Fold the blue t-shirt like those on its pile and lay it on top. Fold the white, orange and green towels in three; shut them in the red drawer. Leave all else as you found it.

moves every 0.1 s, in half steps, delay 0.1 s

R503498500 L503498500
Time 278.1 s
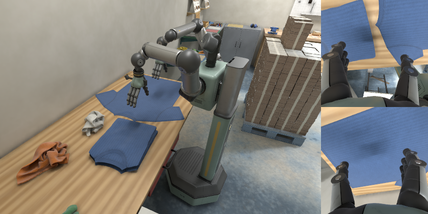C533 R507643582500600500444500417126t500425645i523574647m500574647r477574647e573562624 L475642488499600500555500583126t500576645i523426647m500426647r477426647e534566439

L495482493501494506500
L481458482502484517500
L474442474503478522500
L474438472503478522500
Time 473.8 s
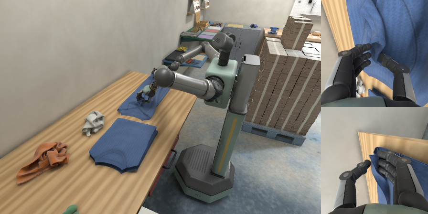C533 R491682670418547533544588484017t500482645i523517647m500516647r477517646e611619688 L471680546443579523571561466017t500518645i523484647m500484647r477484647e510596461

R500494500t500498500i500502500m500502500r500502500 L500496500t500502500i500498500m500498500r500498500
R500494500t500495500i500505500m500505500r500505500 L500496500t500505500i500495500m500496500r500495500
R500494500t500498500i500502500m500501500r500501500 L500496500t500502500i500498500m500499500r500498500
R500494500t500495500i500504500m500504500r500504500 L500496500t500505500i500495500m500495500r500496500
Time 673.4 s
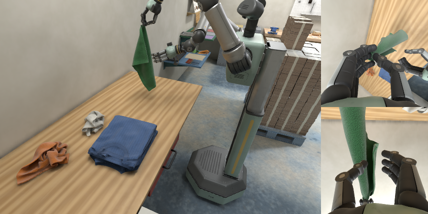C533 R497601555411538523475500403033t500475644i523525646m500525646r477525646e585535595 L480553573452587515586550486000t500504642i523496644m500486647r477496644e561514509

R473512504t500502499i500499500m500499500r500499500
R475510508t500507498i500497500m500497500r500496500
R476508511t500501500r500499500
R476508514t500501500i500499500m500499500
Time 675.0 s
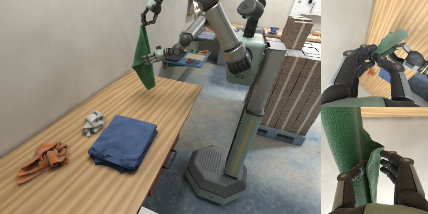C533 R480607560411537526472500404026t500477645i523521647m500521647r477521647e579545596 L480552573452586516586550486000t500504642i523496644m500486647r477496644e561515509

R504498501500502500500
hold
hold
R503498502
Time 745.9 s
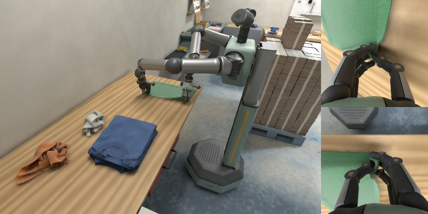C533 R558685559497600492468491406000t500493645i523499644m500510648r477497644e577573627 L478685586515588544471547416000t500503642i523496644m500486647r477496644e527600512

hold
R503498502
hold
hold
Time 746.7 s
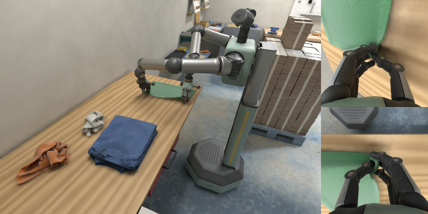C533 R558685559497600492468491406000t500493645i523499645m500510648r477497644e577573627 L477685586515589544471546416000t500503642i523496644m500486647r477496644e527599512

R501494496t500495500i500509502m500500498r500512502 L501494496496500502500t500513503i500491502m500499499r500491502
R501494496t500498500i500504501m500497498r500505501 L502496494i500496501m500501499r500496501
R501496496t500495499i500505500m500500497r500505500 L504496495496500502500t500508501i500495500m500497499r500495500
R501496496t500497500i500502500m500499498r500502500 L502494494t500502500i500498500m500499500r500498500
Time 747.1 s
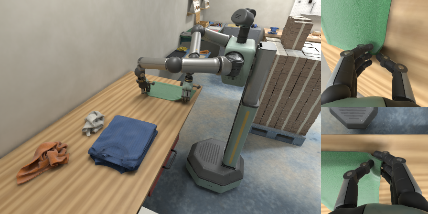C533 R557684558497600492468491406003t500490645i523507646m500510648r477507646e577573626 L477684585514590542471544415008t500512644i523488646m500487647r477488646e527598513

R501496496t500494499i500505500m500503498r500505500 L501494496496500502500t500504500i500495500m500495500r500495500
R501496496t500497500i500503500m500503500r500503500 L501494496496500502500t500501500i500497500m500498500r500498500
R501496496t500496500i500505500m500506501r500505500 L502494497496500502500t500505500i500495500m500495500r500495500
R501494496t500498500i500503500m500504501r500503500 L502494497t500502500i500498500m500498500r500498500
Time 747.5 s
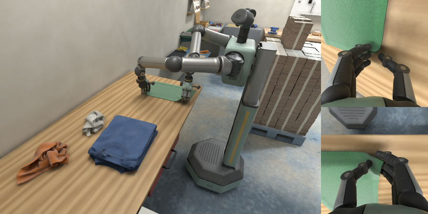C533 R557683557497600491468491406008t500485645i523512646m500511645r477512646e577573625 L477684584513591539470541414017t500518645i523484646m500484646r477484647e527597513

R501494496t500496500i500506500m500506501r500506500 L504496495497500500500t500505500i500495500m500495500r500495500
R501496496t500498500i500503500m500502500r500503500 L502496494496500502500t500502500i500498500m500498500r500498500
R501496496t500495500i500505500m500505500r500505500 L501494496496500502500t500505500i500495500m500495500r500495500
R501496496t500493500i500507500m500507500r500507500 L502494497496500502500t500507500i500493500m500493500r500493500
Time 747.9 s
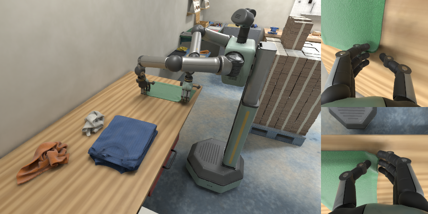C533 R557683555497600492468491406017t500482645i523516646m500517646r477517646e577573624 L476683582512592537470539413024t500522645i523480646m500480646r477480647e527596513

Rt500490500i500510500m500510500r500510500 L504496498497500500500t500509500i500492500m500492500r500492500
Rt500490500i500510500m500510500r500510500 L503498500
R502498501 Lt500504500
hold
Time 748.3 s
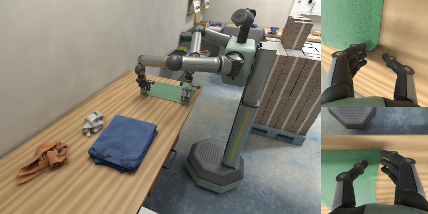C533 R556682555497600492468491406034t500474645i523525647m500525646r477525646e577573623 L476682582512593535470537412039t500529645i523472646m500473646r477473647e527595514

Lr500499500
hold
hold
R503498502
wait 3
R498458496508500499500t500499500i500501500e512470476 L500456497489506507500t500501500i500499500m500499500
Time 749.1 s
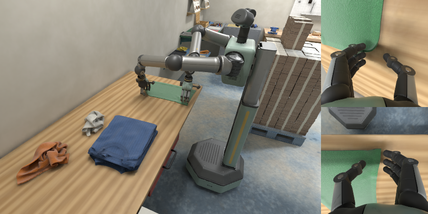C533 R556682555497600492468491406042t500470645i523529647m500529646r477529646e577573624 L476683582512593535470537412042t500531645i523471646m500471646r477471647e527595514

R493422492514498496500m500501500r500501500e517456463 L498420493480512512500r500499500e506434538
R496426499512490497500e516464474 L502424497480520512500
R496452515507482498500t500499500i500501500e512472494 L506454502484526510500t500501500i500499500m500499500
R489464532503476500500 L505468507488530508500r500499500
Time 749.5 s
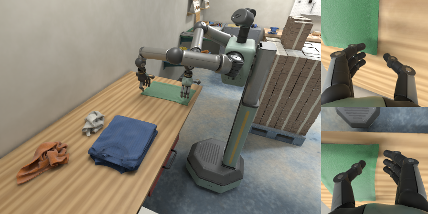C533 R555671554499600499471499404043t500469645i523530647m500529646r477530646e580566619 L475671580508597524460526412043t500531645i523471646m500471646r477470647e528585519

R488468550500472500500 L507474508491532508500
R491472562500470500500 L509478507492532507500
R491476572500470500500t500499500i500501500m500501500r500501500 L515480507492532507500t500501500i500499500m500499500r500499500
R489478581500470500500 L517480508492532507500
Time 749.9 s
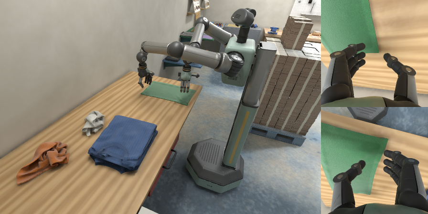C533 R552664564500600500491500400044t500468645i523530647m500530646r477530646e583559626 L476665582507599515439516422044t500532645i523470646m500470646r477470647e530579525

R488480585500470500500t500499500 L515484510492532507500i500499500
R486484588501470498500t500499500m500501500r500501500e522476553 L515488510492532507500t500501500
R482488590501470498500t500499500i500501500r500501500e523478549 L517490511492534507500t500501500i500499500m500499500r500499500
R479490581500472500500e521484545 L517490508491532508500
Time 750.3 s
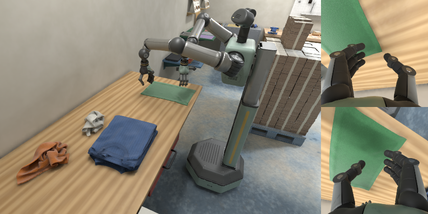C533 R549660583500600500515500401045t500468645i523531647m500531646r477531646e587553640 L479662584505600508421509439045t500532645i523469646m500469646r477469647e531574530

R476492578500470500500e518488538 L518494509492532507500
R475494570500470500500 L515496510493530505500
R471498562500470500500 L514498508496530505500
R467500558500468500500 L514498508498530503500
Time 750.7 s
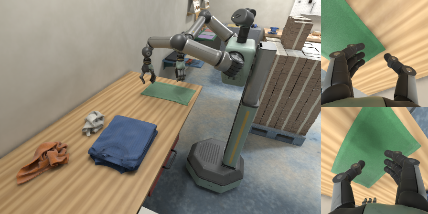C533 R543658600500600500537500407046t500467645i523532647m500531646r477531646e592550649 L482661586501600501408501460046t500533645i523469646m500469646r477469647e533571533

R462498557500466500500 L513498506500528500500
R463498555502466501500 L514498508500528500500
R462500557502466501500 L515498507500528500500
R459500554500466500500e490516503 L515498507500528500500
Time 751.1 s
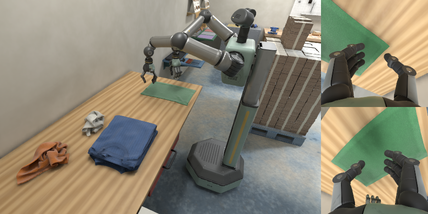C533 R535658613500600500559500419046t500467645i523532647m500531646r477531646e593550651 L484661587500600500402500482046t500533645i523469646m500469646r477469647e534569534

R456500555500466500500e484528510 L514498508500528500500
R453502555500466500500e480536512 L514498508500528500500
R452504554500466500500e477540507 L514498508500528500500
R449504554502466501500e474544500 L514498508500528500500e499506507
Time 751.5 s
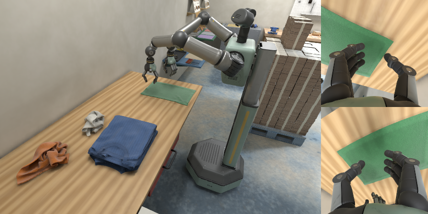C533 R524658625500600500578500437046t500467645i523532647m500531646r477531646e590554653 L486661589500600500400500504046t500533645i523469646m500469646r477469647e535567534

R446504552502466501500e472546490 L515498510500528500500
R444506547500466500500e468550477 L515498507500528500500
R447508544500468500500e468552472 L515496507500526500500
R469504526500480503500e480536484 L509498505500516500500
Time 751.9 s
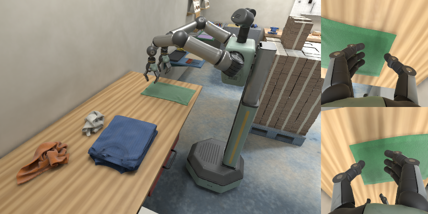C533 R512660637501600500591499459046t500467645i523532647m500531646r477531646e585563652 L489661591500600500403500525046t500533645i523469646m500469646r477469647e535567535

Re492516491
hold
R504496501500500500500
R503498500
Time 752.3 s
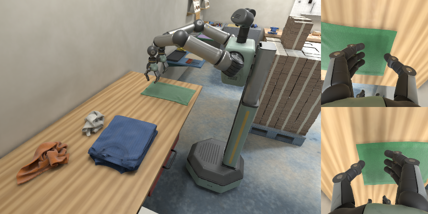C533 R507660640500600500595500468046t500467645i523532647m500531646r477531646e583567650 L490661592500600500405500532046t500533645i523469646m500469646r477468647e535566535

hold
L503500500
hold
hold
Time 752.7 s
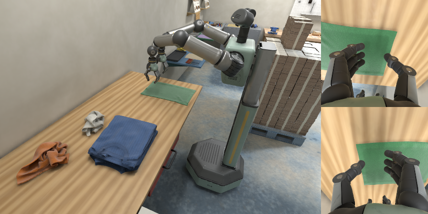C533 R507661640500600500595500468046t500467645i523532647m500531646r477531646e583567650 L490661592500600500405500532046t500533645i523469646m500469646r477468647e535566535

L506498499
hold
hold
hold
R504502501 L503502500
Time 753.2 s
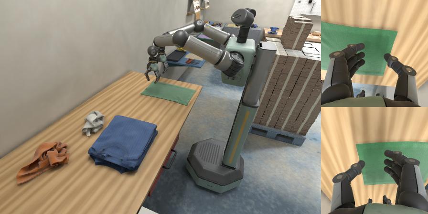C533 R507660640500600500595500468046t500467645i523532647m500531646r477531646e583567650 L490661592500600500405500532046t500533645i523469646m500469646r477469647e535566535

R504514501e497522495 L503514500e499520507
R503532500e495538493 L503530500e499538507
R503546500e495550493 L503546500e498548506
R502548501e495550496 L500550500e498550506
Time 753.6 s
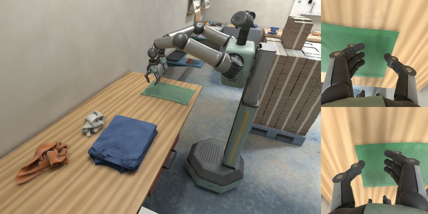C533 R508666640500600500595500468046t500467645i523532647m500531646r477531646e582571650 L490666592500600500405500532046t500533645i523469646m500469646r477468647e535570535

R503542500e495548496 L503542500e499546507
R504536501e497546495 L504536501e501542506
R504534501e497546495 L506534499e501542506
R504536501e497546495 L504536498e501544506
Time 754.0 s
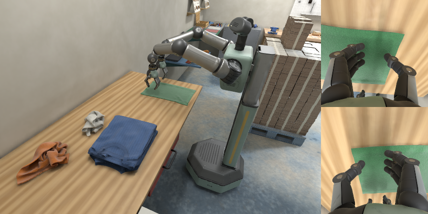C533 R507676640500600500595500468046t500467645i523532647m500531646r477531646e582580650 L490676592500600500405500532046t500533645i523469646m500469646r477468647e535579535

R503534500e497544495 L500534500e501544506
R503526500e498540493 L500526500e502538507
R503512500e498524493 L503512500e502522507
hold
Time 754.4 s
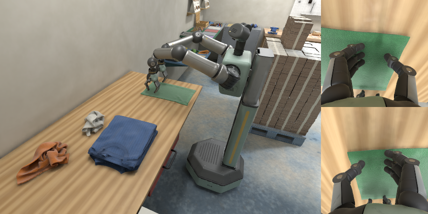C533 R507683640500600500595500468046t500467645i523532647m500531646r477531646e582589650 L490683592500600500405500532046t500533645i523469646m500469646r477469647e535588535

hold
hold
hold
R488500498i500499500r500499500 L486500502501502498500t500499500i500501500m500501500r500501500
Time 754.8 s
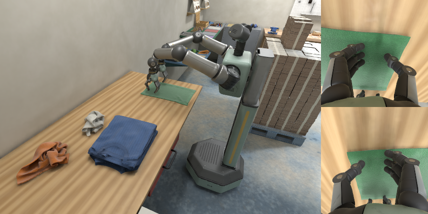C533 R508682640500600500595500468046t500467645i523532647m500531646r477531646e583589650 L490683592500600500405500532046t500533645i523469646m500469646r477468647e535588535

R474500497498502499500t500501500i500498500m500499500e476542463 L471500505t500498500r500502500
R468504498498504499500t500502500i500499500 L463502504500504497500r500501500
R470508499497504500500t500506499i500497500m500497500r500497500 L466506504t500494499i500503500m500503500r500503500
R473512499496504499500t500502500 L469508503497504498500t500497500r500503500
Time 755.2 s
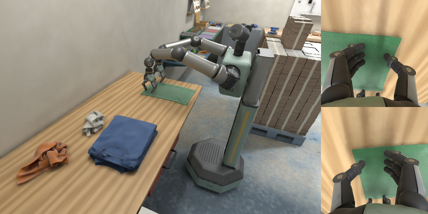C533 R501683640501600499594499466045t500468645i523530647m500530646r477531646e579595644 L483683593502600500406502534044t500531645i523469646m500469646r477470647e535591540

R477516500496506499500i500499500m500499500r500499500 L472514503498506496500i500501500m500501500r500501500
R487524497t500505500i500497500m500498500r500497500 L483522505t500495499i500503500m500502500r500503500e498550537
R497530500t500502500r500498500 L497528500500502500500t500499500i500502500r500502500e494548521
R504520501t500504500 L504520498t500496500r500503500e497528513
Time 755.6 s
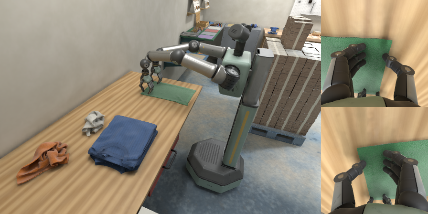C533 R497687640501600496593497464040t500471645i523529647m500529646r477528646e575604636 L478687594504600499407504537039t500528645i523471646m500471646r477472647e536598549

R507508501t500499500 Lt500502501r500501500
R507510501498500499500t500501500r500499500 Li500501500m500501500
Rt500505499i500497500m500498500r500497500 Lm500501501
Rt500509498i500496499m500496499r500496499 Lt500502501
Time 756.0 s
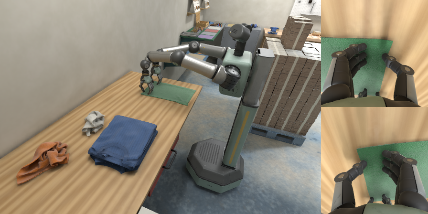C533 R497688640501600496593498463037t500473644i523527646m500527646r477526646e575606636 L478688594503600499407503537036t500527644i523473646m500473646r477474647e535600549

Rt500509498r500496499 Lt500500501i500501501r500502500
R506506499t500510498i500494499m500495499r500495499 L505506497i500500501m500501500r500501500
R508504499t500508498i500494499m500495499r500495499 L508504496t500495499i500503499m500503499r500503499
R510502497t500507498i500494499m500495499r500495499 L508506496t500489497i500505498m500506498r500506498
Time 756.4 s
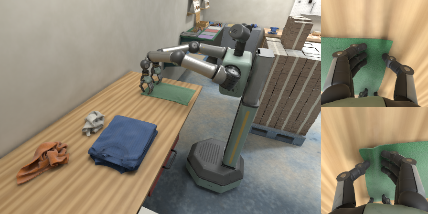C533 R497689639501600496593497463024t500482642i523523645m500523645r477522645e575606636 L478688593503600499407503537036t500527645i523474647m500474647r477474647e535600549

R508502499t500506499i500495500m500495500r500495500 L511506496t500486496i500507498m500507498r500507498
R508502499i500495500m500496500r500496500 L511504496498500499500m500506499r500506499
R510500497t500504500m500496500r500496500 L508502496t500492498i500505500m500505500r500505500
R511502499498500499500t500504500i500496500m500496500r500496500 L508502496t500494499i500504500m500505500r500504500
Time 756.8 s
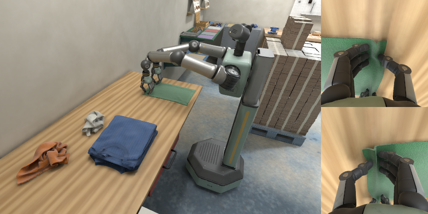C533 R498689639502600496593497463012t500488641i523517645m500518645r477517645e575604637 L479688593504600499407504537018t500516642i523480645m500480645r477480645e535599548

Ri500496500m500496500r500496500 L511502496t500495499i500504500m500505500r500505500
R508500499t500504500i500496500 Li500504500m500505500
R511500499t500504499i500496500m500496499r500497499 L508502496500500497500t500496500i500503500m500504500r500504500
R511502499t500504499r500497499 L508502496i500503500m500504500r500504500
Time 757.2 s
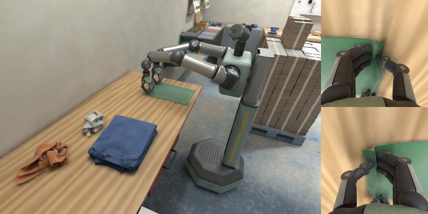C533 R499689638502600495593496464005t500491641i523513644m500514645r477513645e576604638 L480688593504600499407504537009t500511641i523484645m500484645r477485645e535598546

Rt500504499i500497500m500496500r500497500 L510502497t500496500i500503500m500504499
R508500499501500498500 L511502496t500496499i500503500m500504499r500504499
R511500499t500504499r500498500 L509502495t500495499i500503500m500504499
Rt500505498i500498500m500496499r500498499 Lm500504499r500504499
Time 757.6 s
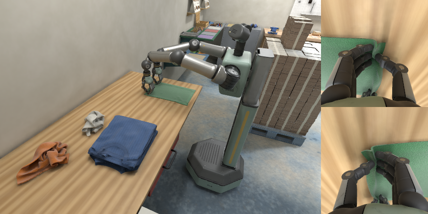C533 R500689638503600496593496463003t500492642i523510644m500513645r477510645e576603639 L481688592505600499407505537006t500510642i523488644m500487645r477488645e535598546

R507502501498500499500m500495499r500498500 Lt500495498i500502500m500504499
Ri500498500r500498500 Lt500495498i500502500m500505499
Lt500495498r500502500
Rt500506498
Rr500498500 Lt500494498i500502499m500505499
Lr500501500
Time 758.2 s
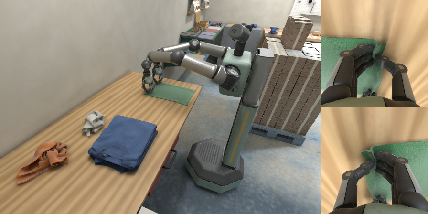C533 R500689638504600495593495463003t500492642i523508644m500513646r477508645e576603639 L481688592505600499407505537004t500509642i523490645m500487646r477492644e535598545

Ri500498500m500494499 Lm500506499
Rt500507498r500497499 Li500502500r500501500
Rm500494498 Lt500494498r500502500
Ri500498499m500494498 Li500503500m500506498
Rt500508497i500497499m500493498r500497499
R506500499502500501500 L507502498t500493497m500507498
R507492498505502504500 L508494496501500506500i500503499
R510480497508502506500 L510482497503502510500r500501499
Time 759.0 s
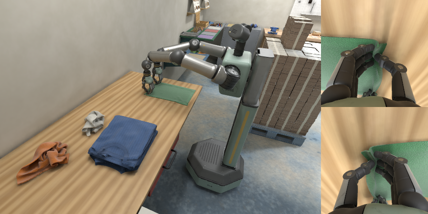C533 R500688638503600496593496463003t500493643i523507644m500513647r477507645e576602639 L482688592505600498407505537003t500508642i523491645m500487646r477493645e535598545

R515472497510502510500m500492497r500497499 L512474494506502512500
R519470495508500512500t500508496i500498500 L518470494507500513500m500507498r500501500
R522472495507500513500 L519472495506500515500
R522476495506500515500 L521476496506500515500
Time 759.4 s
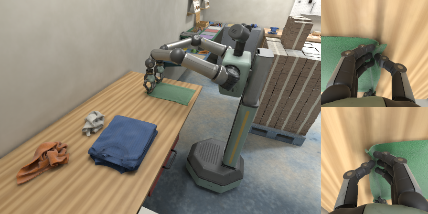C533 R503683637495600503593506462003t500493643i523506645m500513647r477506645e580594646 L484683591495600503408494538002t500508642i523492645m500488646r477494644e533592534

R522478495506500515500 L522478495506500515500t500493497
R523480493506500515500m500491497 L523478493506500515500
R525480492506500515500 L525480492507500513500
R526482493506500515500 L525482492507500513500i500502499r500501500
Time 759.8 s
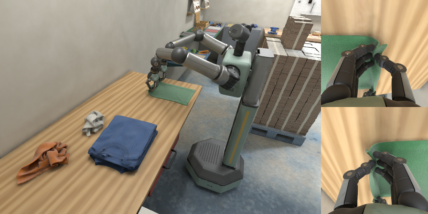C533 R507679636484598507591518463003t500493643i523506645m500513647r477506645e586587657 L488679590484598507409482537002t500508642i523492645m500488646r477494644e534587523

R527484491508500516500 L526486490508500516500
R529488490508500516500 L529488490508500516500
R529490490508498516500 L530490491508500516500
R530492491506498518500 L530492491508500516500
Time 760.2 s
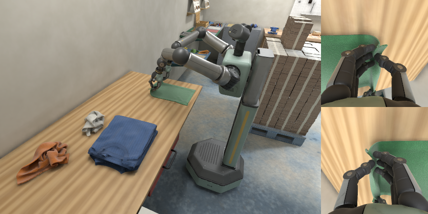C533 R512675634472595513588531464003t500493643i523506645m500513647r477506645e591582663 L493676588472595513412469536002t500508643i523492644m500488646r477495644e535585513

R530494491506500518500 L530494491508500519500t500492497
R530496491506500518500 L530496491508500519500
R530500488508500516500 L530498488508500516500i500502500
R530502488509500517500 L530500488508500516500m500508498
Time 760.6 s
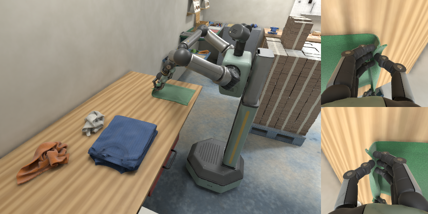C533 R518675632459590517583544466003t500492643i523506645m500513646r477506645e595579667 L499675586459589518417455534002t500508643i523493644m500488646r477495644e536584505

R529504490509500517500 L529504490506500518500r500501500
R530508491506500518500 L527508491506500518500t500492496i500502499
R529510492506500518500 L529510492508500516500i500502499
R527510491509500517500 L527512491508500516500m500509497
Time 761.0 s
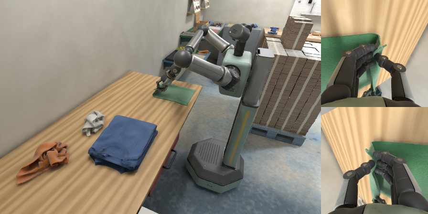C533 R524676629447582522576557469003t500492643i523506645m500513646r477506645e596578666 L505676584448582523424443531002t500508643i523493645m500488647r477496644e536585502

R527512488509500517500 L527514488506500518500e497504513
R526514490508500516500 L526516490506500518500
R526516493508500516500 L526514493508500516500t500491496
R526518493508500516500 L526516493508500516500i500502500
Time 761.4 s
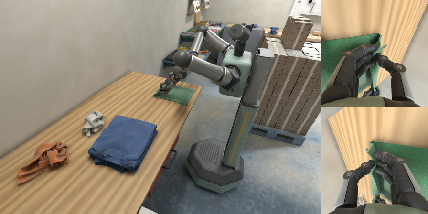C533 R529679627438573527568568473003t500492643i523506645m500513646r477506645e593578662 L510679582438573527432432527002t500508643i523494644m500488647r477496644e536586503

R525518492506500515500 L525518492508500516500
R523516490506500515500t500509496e476500437 L523518490506498515500r500501500
R523518490506500515500e478492416 L525518492504498514500
R523516493506500512500e481494415 L523514493506500512500
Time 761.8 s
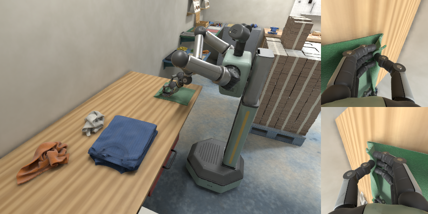C533 R534683625429564530560577477003t500492644i523506645m500512646r477506645e588580651 L515683580430564530440423523002t500507643i523495645m500488647r477496644e534588510

R515508497504500508500e488498447 L515510497
L506502499500500503500
hold
hold
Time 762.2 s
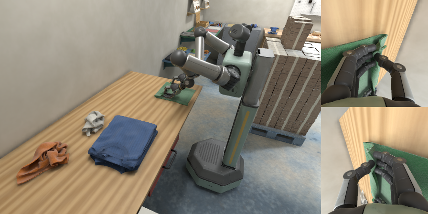C533 R536685624426560531556580478003t500492644i523506645m500512646r477506645e585579639 L517685579427560532444420522002t500507643i523495645m500488647r477497644e533590518

hold
hold
R506500499 L506498499
R507500498 L508498499
R510500497 L510500497
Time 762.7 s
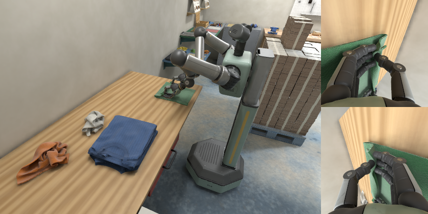C533 R537685625427560532556580478003t500492644i523506645m500512646r477506645e585579639 L517685579427560532444420522002t500507643i523495645m500488647r477497644e533590519

R510498497 L510500497
R510498497 L510498497
R510498497 L510498497
R508500496 L510500497e505492517
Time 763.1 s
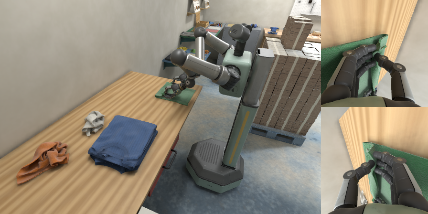C533 R538685624427560532556580478003t500492644i523506645m500512646r477506645e585579637 L518685579427560532444420522002t500507643i523495645m500488647r477497644e533589521

R507500498 L510500497e508486519
L507498501
R504498501
hold
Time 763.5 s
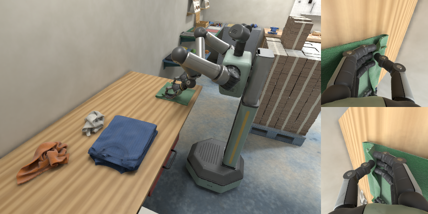C533 R539685623427560532556580478003t500492644i523506645m500512646r477506645e585579636 L520685578427560532444420522002t500507643i523495645m500488647r477497644e534587524

hold
R503496500498500496500m500492498 L504496498498500496500
R506494499495500491500t500506497i500501500m500494498r500500501 L506492499495500491500t500494497i500499500m500507498r500498500
R504492501494500488500t500499499i500504501m500497499r500504501 L504492501496500489500t500502500i500495501m500503499r500494501
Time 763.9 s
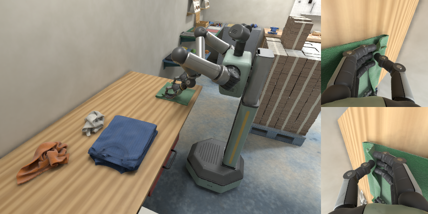C533 R539685623428562531558578477003t500492644i523506645m500513646r477506645e585578638 L520685578428562531442422523002t500507643i523495645m500488647r477497644e534587522

R502492501496500489500t500495501i500506502m500499500r500506502 L502492504496500489500t500505501i500494502m500501500r500492502
R499494502496500489500t500491501i500509501m500503500r500509501 L500494503494500488500t500509502i500491502m500497500r500490502
R499496502494500488500t500494501i500504501m500501500r500504501 L500494503494500488500t500507502i500496502m500499500r500495502
R499496502494500488500t500493501i500505501m500504501r500505501 L500494503496500489500t500507501i500495501m500496500r500494501
